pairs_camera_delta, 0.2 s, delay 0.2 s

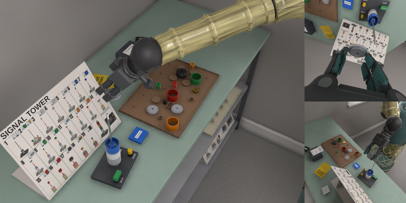R -130 -42 1061, -52 33 79, -50 63 -59, 49. Base. Camera 1122, 0 -68 -74

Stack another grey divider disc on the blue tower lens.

position x=-17 y=+32 z=-31 rotation rx=+0.1 ry=+1.4 rz=+1.9 grip=-10 | base forward=+0 left=+0 turn_left=+0.0
